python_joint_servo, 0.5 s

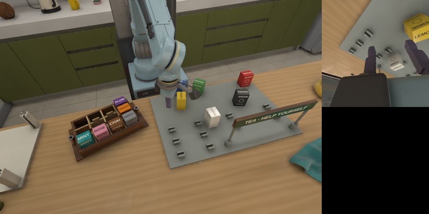R joints 9 20 13 112 -21 57 116, 497 10 131, -1 0 -100, -83 55 0, 54. Torso joints 430. Base. Camera 899 -95 555, -68 13 -72, 24 97 -6
arm.servo_j([0.159, 0.348, 0.229, 1.962, -0.373, 0.994, 2.020])
arm.gripper.move(0.054)
torso.move(0.430)
base.move(0.000, 0.000, 0.000)

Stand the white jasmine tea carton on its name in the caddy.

arm.servo_j([0.005, 0.496, 0.362, 1.749, -0.511, 1.102, 1.834])
torso.move(0.429)
